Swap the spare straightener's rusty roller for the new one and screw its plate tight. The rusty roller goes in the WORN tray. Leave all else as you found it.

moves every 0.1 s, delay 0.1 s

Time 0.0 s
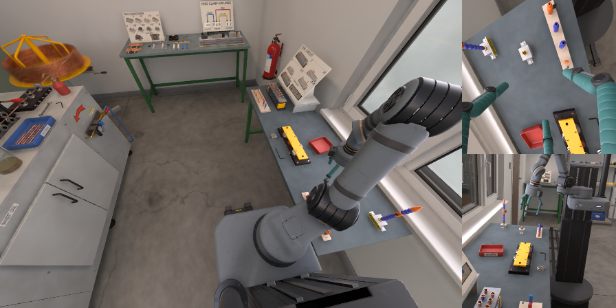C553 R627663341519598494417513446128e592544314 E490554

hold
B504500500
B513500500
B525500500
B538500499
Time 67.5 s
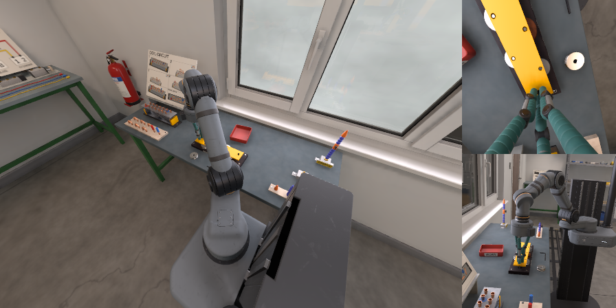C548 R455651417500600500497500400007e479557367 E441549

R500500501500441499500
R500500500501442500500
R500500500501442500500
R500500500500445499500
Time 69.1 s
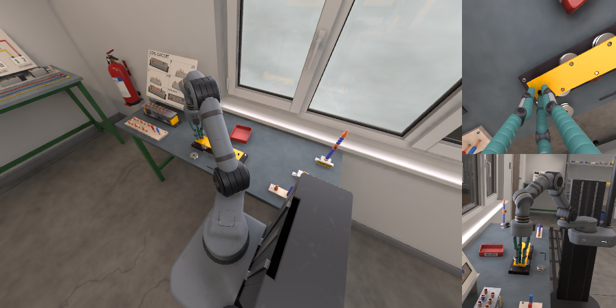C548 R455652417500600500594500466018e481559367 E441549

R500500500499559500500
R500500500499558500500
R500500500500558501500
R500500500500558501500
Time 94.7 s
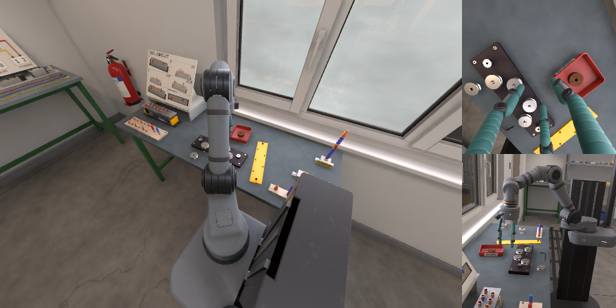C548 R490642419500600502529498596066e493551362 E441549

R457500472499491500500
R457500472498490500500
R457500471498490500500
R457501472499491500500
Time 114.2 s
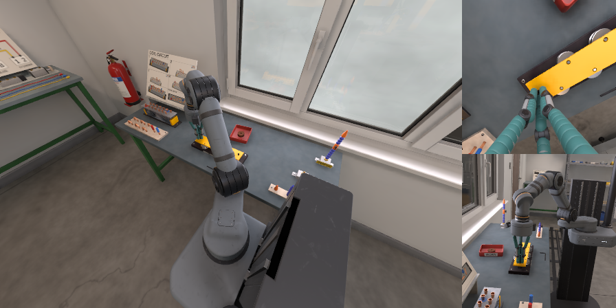C548 R455651417500600500594500466007e481558367 E441549

R501500500500556501500
R501500500499558501500
R500500500499558501500
R500500500499558500500
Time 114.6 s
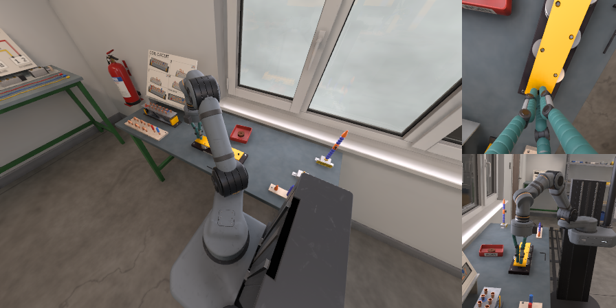C548 R456651417500600500544500410007e481558367 E441549

R500500500500558500500
R501500500500558501500
R501500500500558501500
R501500500500558501500
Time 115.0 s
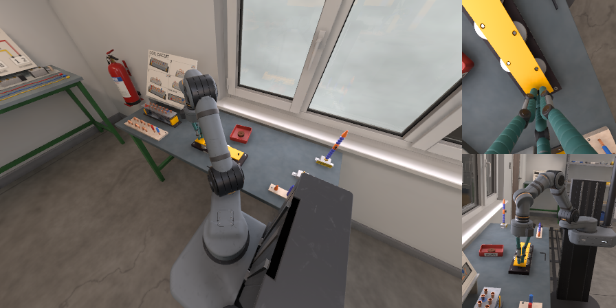C548 R455651417500600500460500408007e479557367 E441549

R501500500500558500500
R501500500500558500500e499501501
R501500500500558501500
R501500500500558501500
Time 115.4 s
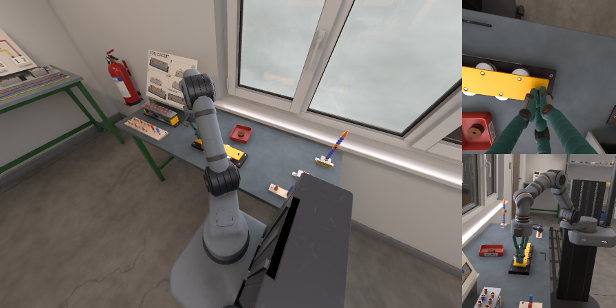C548 R456651417501600500404501471007e478556366 E441549

R501500500500558501500
R501500500500558500500
R501500500500558500500
R501500500500558500500
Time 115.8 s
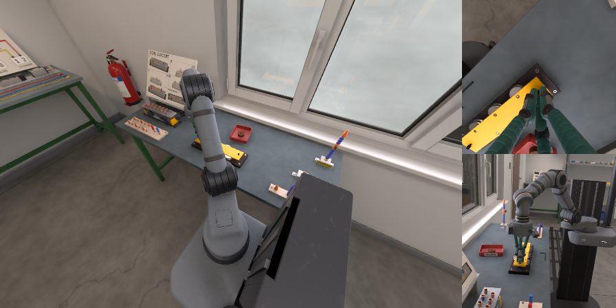C548 R455651417500600500416500554007e476556366 E441549

R501500500500558501500
R501500500500558501500
R501500500500558500500
R501500500500558500500
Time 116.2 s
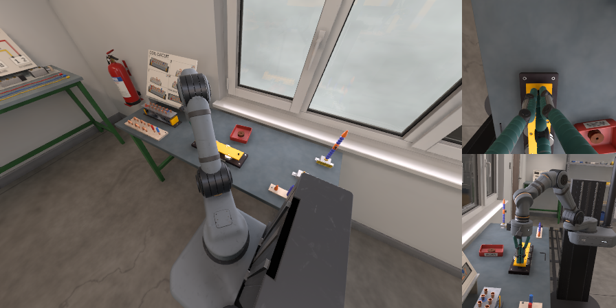C548 R455651417500600500487500599007e474556365 E441549

R501500500500558500500
R501500500499558500500
R501500500499558500500
R501500500500554500500
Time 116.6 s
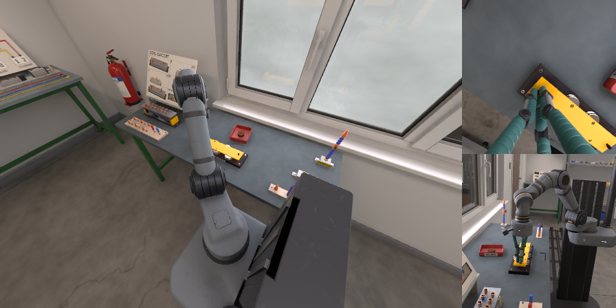C548 R455651417500600500567500574007e471556364 E441549

R501500500500534500500
R501500500500513500500
hold
hold
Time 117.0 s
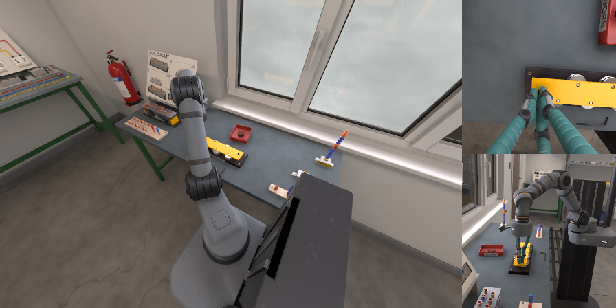C548 R455651417500600500595500530007e469556364 E441549

R501500500500499500512
hold
hold
hold
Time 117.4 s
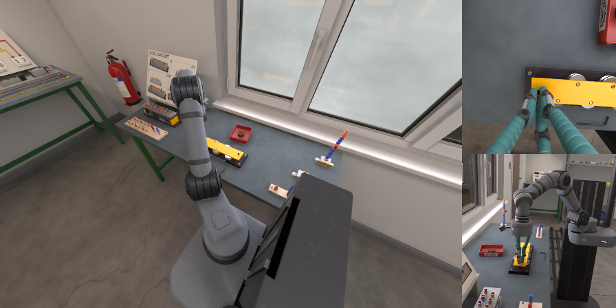C548 R456651417500600500595500530012e469556364 E441549

R499501501500495500500
R498500500500475499500e504499502
R499500500500454499500
R500500500500444500500
